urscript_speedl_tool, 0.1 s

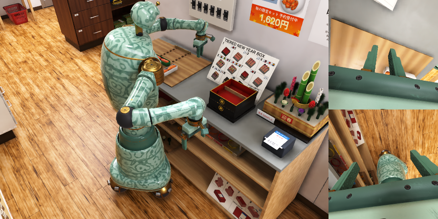R 105 954 894, 1 100 0, -77 1 -64, 110. L 212 954 1707, 0 100 -1, -61 -1 -79, 24. Base. Camera 1112, -2 65 76, 100 4 0

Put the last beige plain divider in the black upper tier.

speedl(in_tool([0.000, 0.000, 0.000, 0.00, 0.00, 0.00]), a=5) # right
rq_move(0) # right
speedl(in_tool([-0.122, -0.067, 0.004, 0.00, 0.00, 0.09]), a=5) # left
rq_move(192) # left
set_base([0.000, 0.000, 0.00])
